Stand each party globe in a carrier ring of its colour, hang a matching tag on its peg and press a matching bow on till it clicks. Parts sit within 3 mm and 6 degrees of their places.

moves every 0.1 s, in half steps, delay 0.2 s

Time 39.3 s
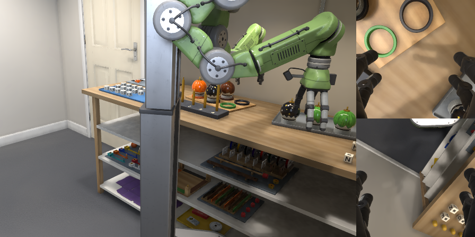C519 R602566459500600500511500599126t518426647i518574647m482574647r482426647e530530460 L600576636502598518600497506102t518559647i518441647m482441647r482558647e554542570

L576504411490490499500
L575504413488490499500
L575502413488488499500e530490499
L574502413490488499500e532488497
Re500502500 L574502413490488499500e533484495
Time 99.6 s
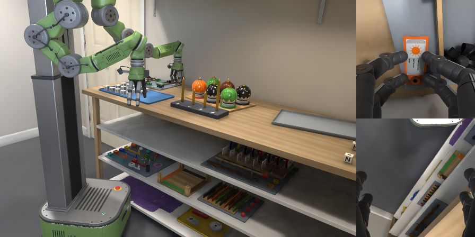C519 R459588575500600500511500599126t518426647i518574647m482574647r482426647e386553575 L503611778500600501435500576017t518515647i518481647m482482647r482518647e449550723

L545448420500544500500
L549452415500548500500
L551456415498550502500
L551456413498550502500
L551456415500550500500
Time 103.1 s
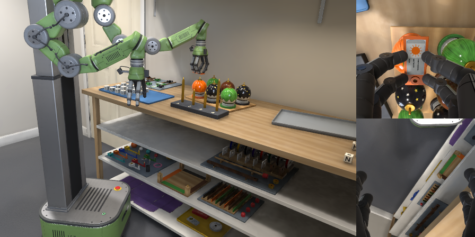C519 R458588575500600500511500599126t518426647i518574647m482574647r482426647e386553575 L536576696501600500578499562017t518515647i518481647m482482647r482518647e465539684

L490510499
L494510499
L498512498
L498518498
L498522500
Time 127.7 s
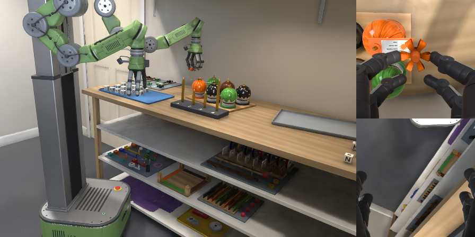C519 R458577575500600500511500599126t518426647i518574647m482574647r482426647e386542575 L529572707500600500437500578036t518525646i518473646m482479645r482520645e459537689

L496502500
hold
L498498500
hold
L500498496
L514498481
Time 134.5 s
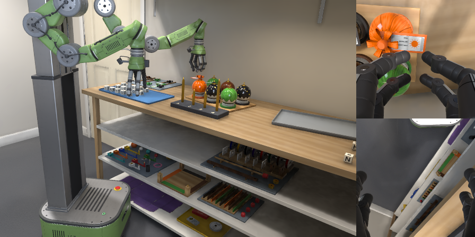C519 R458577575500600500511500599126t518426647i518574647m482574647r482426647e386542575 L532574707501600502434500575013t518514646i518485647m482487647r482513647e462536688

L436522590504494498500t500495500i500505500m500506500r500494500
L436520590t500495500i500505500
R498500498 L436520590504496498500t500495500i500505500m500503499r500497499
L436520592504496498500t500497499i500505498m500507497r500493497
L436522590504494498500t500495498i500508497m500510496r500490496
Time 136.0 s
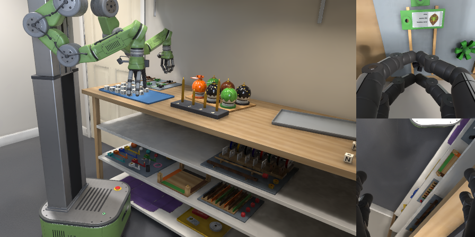C519 R458577575500600500511500599126t518426647i518574647m482574647r482426647e386542575 L484592779507599508426500567000t518506646i518494646m482494647r482506647e434549714

L434520590504496496500r500495497
L436518588504496496500t500498498m500505497
L439518584504494498500
L446518577504496498500t500498499
L457518560m500505498
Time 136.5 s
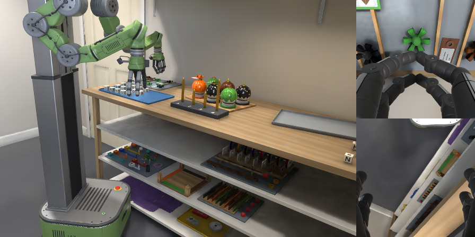C519 R458577575500600500511500599126t518426647i518574647m482574647r482426647e386542575 L468598803509599511423500564000t518506646i518494646m482494646r482506647e429544726

L470514539502498498500r500495498
L484506518t500497499
Lm500505498
hold
Lr500496498
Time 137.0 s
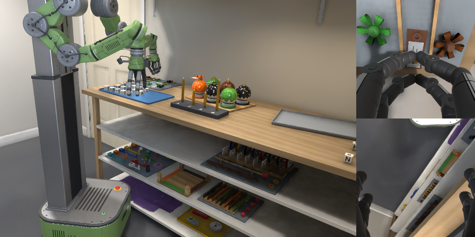C519 R458577575500600500511500599126t518426647i518574647m482574647r482426647e386542575 L460601815510599512422500563000t518507646i518494646m482494646r482506646e426538735

Lm500504498
hold
L498506500
L498520500
L498530500
L498532500t500498499
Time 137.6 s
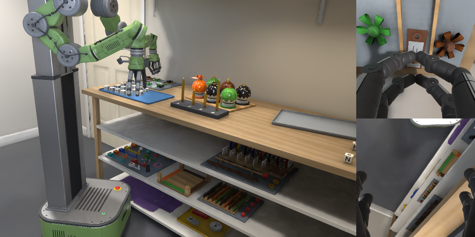C519 R458577575500600500511500599126t518426647i518574647m482574647r482426647e386542575 L460602815510599512422500563000t518507646i518494646m482494646r482506646e426538735

L498528500
L496522498
L495512493r500496498
L489504487498500502500
L484500480493500505500
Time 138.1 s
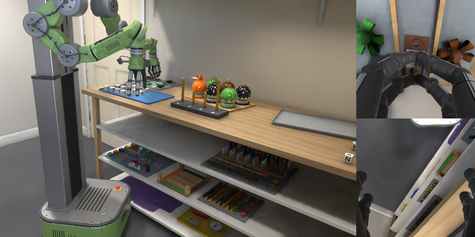C519 R458577575500600500511500599126t518426647i518574647m482574647r482426647e386542575 L460610815510599512422500563000t518507646i518494646m482494646r482506646e426538736

L478502476491500507500t500496498i500505497m500506497r500494497
L475502469489500509500m500507497r500493497
L472502465487498511500i500506498
L470502463489500509500t500496499m500507498r500492498
L468500460491500507500m500508498
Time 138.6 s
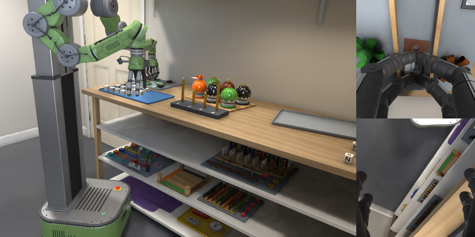C519 R458577575500600500511500599126t518426647i518574647m482574647r482426647e386542575 L456611810505600506422500563000t518506646i518494646m482494646r482506646e425540735

L468500458
L468500458r500492497
L466500458
L466500458i500507497
L468500458t500495498m500509496r500491496
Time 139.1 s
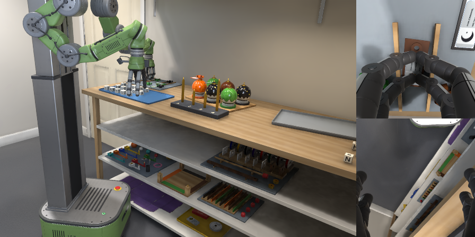C519 R458577575500600500511500599126t518426647i518574647m482574647r482426647e386542575 L449611801500600501422500562000t518506646i518494646m482494647r482506647e422547728

L470500461
L468502460
L468502458
L470500461
L473500467
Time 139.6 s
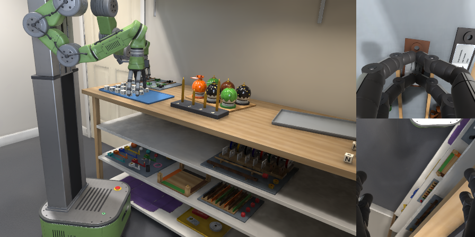C519 R458577575500600500511500599126t518426647i518574647m482574647r482426647e386542575 L441611791500600501422500562000t518506646i518494646m482494647r482506647e416554717

L480494478
L491482489
L498464496t500498499i500505498m500506497r500494497
L498454498t500507500i500495499m500496499r500504499
L498454496t500516501i500484501m500484500r500516500
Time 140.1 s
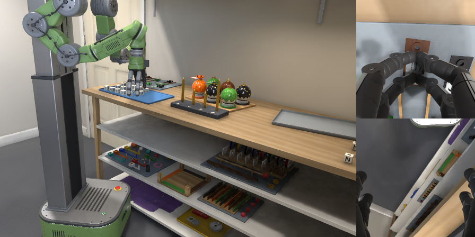C519 R458577575500600500511500599126t518426647i518574647m482574647r482426647e386542575 L435610784500600501422500562000t518506646i518494646m482494647r482506647e413557711

L496460496t500518500i500481500m500481500r500519500
L498472498
Li500492500m500492500
L498496498500500500500t500502500
hold
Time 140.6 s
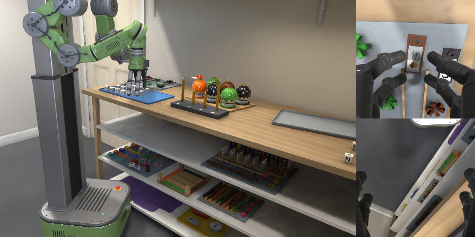C519 R458577575500600500511500599126t518426647i518574647m482574647r482426647e386542575 L435600784500600501422500562031t518524646i518477646m482477647r482523647e413554711

L498498498
hold
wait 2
L500514498500508500500
L500530498500514500500
L500542498500514498500
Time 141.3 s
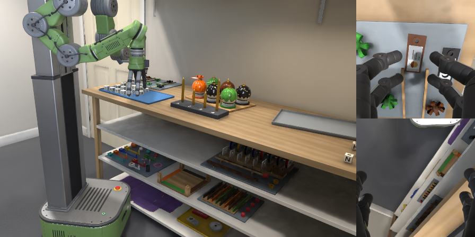C519 R458577575500600500511500599126t518426647i518574647m482574647r482426647e386542575 L435600783500600501422500562036t518526646i518474646m482474647r482526647e413554711

L500542500500512498500
L500538498
L498530498t500498500i500503500m500503500r500497500
L498518498502500500500t500492500i500508500m500508500r500492500
L498508498t500489500i500512500m500511500r500489500
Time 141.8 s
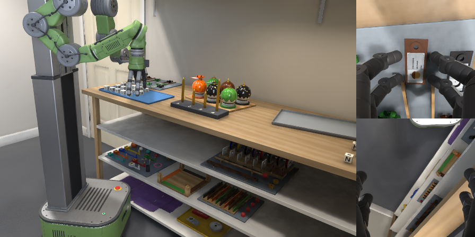C519 R458577575500600500511500599126t518426647i518574647m482574647r482426647e386542575 L435610783501600500429501570036t518526646i518474646m482474647r482526647e413557711

Lt500497499i500505499m500505499r500495499
Lt500494498i500511497m500510497r500490497
Lt500491497i500514495m500515495r500485495
L498502500
hold
hold
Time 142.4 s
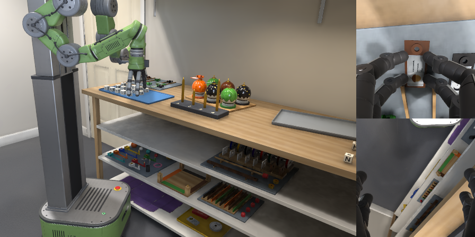C519 R458577575500600500511500599126t518426647i518574647m482574647r482426647e386542575 L435612783501600501429500570018t518516645i518482646m482482646r482519646e413558710

L507484493500496500500
L522466484500492500500
L548454469500482500500
L567452455500474500500
L582454444498470500500
L588458443498468500500
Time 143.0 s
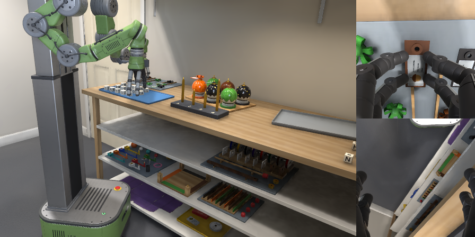C519 R458577575500600500511500599126t518426647i518574647m482574647r482426647e386542575 L442605779500600501423500563018t518516646i518483646m482483647r482519647e414557708

L588464443498468500500
L588466445500466498500
L588466445500466498500
L588464443498468500500
L586464443498468500500
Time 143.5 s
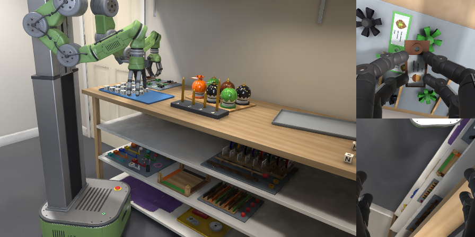C519 R459577575500600500511500599126t518426647i518574647m482574647r482426647e386542575 L465596765500600501408500538018t518516646i518483646m482483647r482519647e422556704

L587462441498468498500
L585464439500466498500
L585464437500466498500
L581464434498468498500
L578462432498468498500
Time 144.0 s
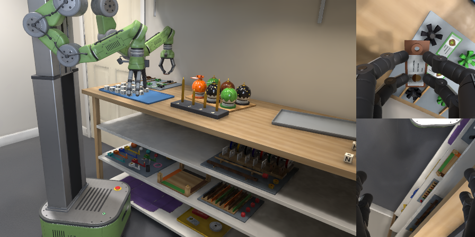C519 R459577575500600500511500599126t518426647i518574647m482574647r482426647e386542575 L485587752500600501401500513018t518516646i518483646m482483647r482519647e433552702

L574462429500466500500
L574460427500466500500
L572462425498466498500
L572462425498466498500
L572462425500464498500
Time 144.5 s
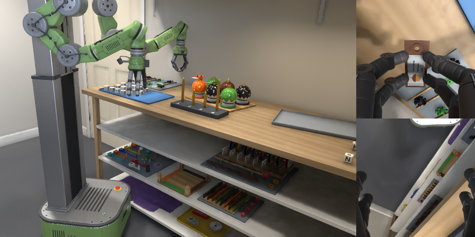C519 R458577575500600500511500599126t518426647i518574647m482574647r482426647e386542575 L508577732499600501402500480018t518516646i518483646m482483647r482519647e444544698

L572460425500466498500
L570464427500466498500
L563466432498468498500
L554470441498474498500
L545474450500478500500
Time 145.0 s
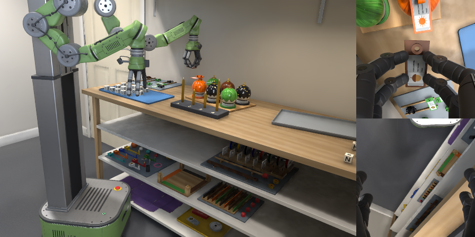C519 R459577575500600500511500599126t518426647i518574647m482574647r482426647e386542575 L527569713500600501413500451018t518516646i518483646m482483647r482519647e457535692

L532480463500484500500
L523484474500488498500
L509492487
hold
hold
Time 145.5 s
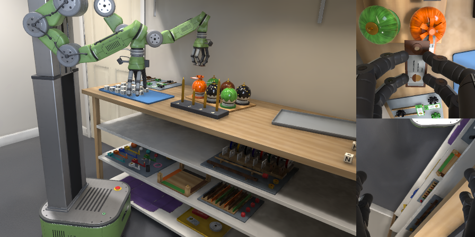C519 R459577575500600500511500599126t518426647i518574647m482574647r482426647e386542575 L537564703500600500422500438018t518516646i518483646m482483647r482519647e467529688

hold
hold
B503498500
B512492500
B526483500
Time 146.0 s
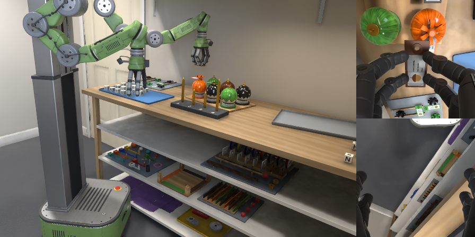C519 R458577575500600500511500599126t518426647i518574647m482574647r482426647e386542575 L537564703500600500422500438018t518516646i518483646m482483647r482519647e467529687

B538476501
B544472501
L511504489 B544471500
B538475500
B527482500
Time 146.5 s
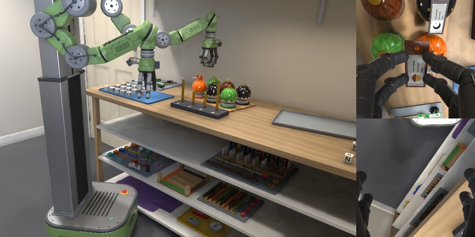C519 R473577563500600500511500599126t518426647i518574647m482574647r482426647e399542565 L552564691500600500422500437018t518516646i518483646m482483647r482519647e480529677

B513492500
hold
hold
hold
hold
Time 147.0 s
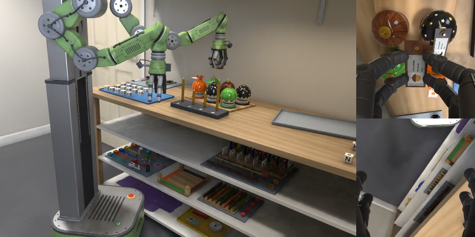C519 R482577555500600500511500599126t518426647i518574647m482574647r482426647e409542556 L561563684500600501422500438018t518516646i518483646m482483647r482519647e490529668

hold
hold
hold
hold
hold
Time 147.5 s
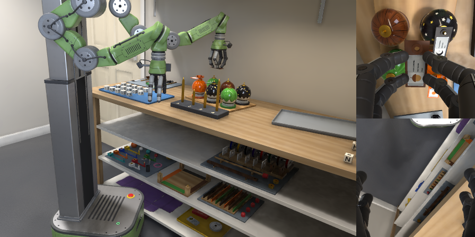C519 R483578555500600500511500599126t518426647i518574647m482574647r482426647e410542556 L562564683500600501422500438018t518516646i518483646m482483647r482519647e491529668

hold
R500502500 L498502498
R500516498e504514500 L500514496e502514500
R500532498e502532500 L500530498e502530500
R498544498e502544500 L498542500e502544500
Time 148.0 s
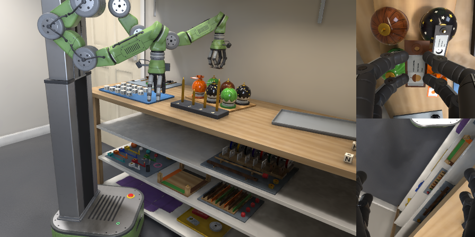C519 R482578556500600500511500599126t518426647i518574647m482574647r482426647e410542556 L561564684500600500422500437018t518516646i518483646m482483647r482519647e490529668

R496544500e502546500 L496544500e502546500
R496538500e502540500 L496536500e502540500
R498522500e502524500 L496522500e502526500
hold
hold
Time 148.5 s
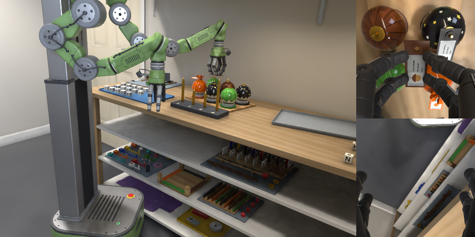C519 R482588556500600500511500599126t518426647i518574647m482574647r482426647e410552556 L561574684500600500422500438018t518516646i518483646m482483647r482519647e490539668

hold
hold
L515498510
L534498520e533476514
L547498527
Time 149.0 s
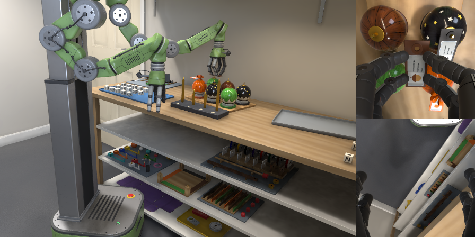C519 R482588556500600500511500599126t518426647i518574647m482574647r482426647e410553556 L561575684500600500422500438018t518516646i518483646m482483647r482519647e491540668

L546502525
L540502524500498498500
L532504519
L523506512
L513506507
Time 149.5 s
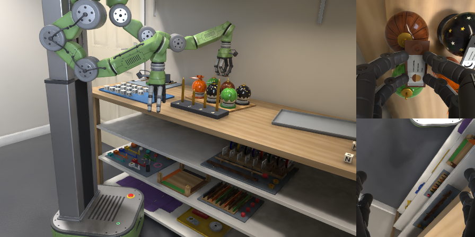C519 R482589556500600500511500599126t518426647i518574647m482574647r482426647e410553556 L572576690499600500422499437018t518516646i518483646m482483647r482519647e499532672

L506508505
L502508502
L500510500
L498512500
L496520498
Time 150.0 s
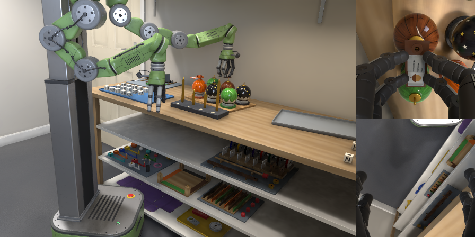C519 R482589556500600500511500599126t518426647i518574647m482574647r482426647e410553556 L576578692500600500422500437018t518516646i518483646m482483647r482519647e502528673

L496522498
L496514498
hold
hold
hold
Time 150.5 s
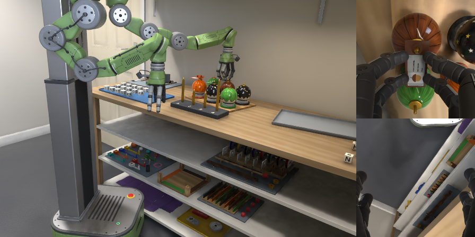C519 R482589556500600500511500599126t518426647i518574647m482574647r482426647e410553556 L576583692500600500422500437018t518516646i518483646m482483647r482519647e501530673

hold
hold
L496496498
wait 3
Lt500494497i500511496m500512495r500486495
Lt500499499i500504498m500505498r500494497
Lt500505500i500496500m500496499r500502499
Lt500507501i500493501m500493500r500505500
Lt500507501i500493501m500492500r500506500
Lm500496500r500504500
hold
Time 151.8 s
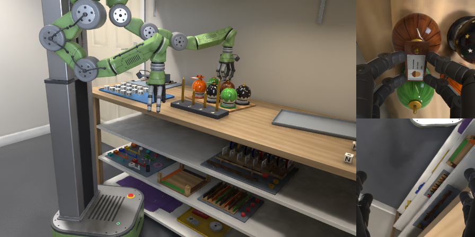C519 R482589556500600500511500599126t518426647i518574647m482574647r482426647e410553556 L576583692500600500422500437027t518522646i518479647m482479646r482522647e501530673

hold
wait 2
L485480506500504500500t500502500i500498500m500498500r500502500
L470464517500508500500
L444464536500514500500
L420476554500520500500
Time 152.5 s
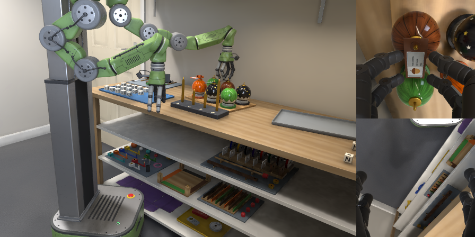C519 R482589556500600500511500599126t518426647i518574647m482574647r482426647e410553556 L574580693500600500421500438035t518525647i518475647m482475646r482525646e501531673

L405486564500524502500
L400492568500526502500
L403502566500526502500
R498500498 L403510566500526502500
L403514566502526502500
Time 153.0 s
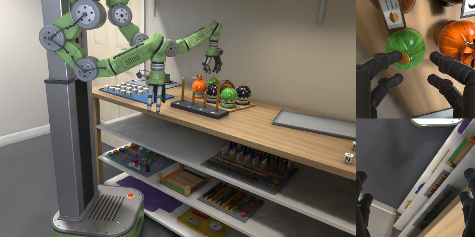C519 R482588556500600500511500599126t518426647i518574647m482574647r482426647e410553556 L554576708501600500411501454036t518526647i518474647m482474646r482526646e488540679

L403516566502526502500
L403516566500524504500
L403516566500524504500
L403516566500526502500
L402516568502526502500
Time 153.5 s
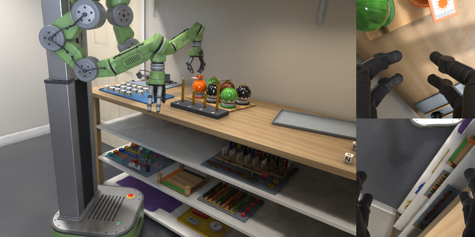C519 R482589556500600500511500599126t518426647i518574647m482574647r482426647e410553556 L530579725501600500403501475036t518526647i518474647m482474646r482526646e471545684

L403516566502526502500
L403516566500526502500
L405514564500526500500
L405514564500524500500
L405516564502524502500
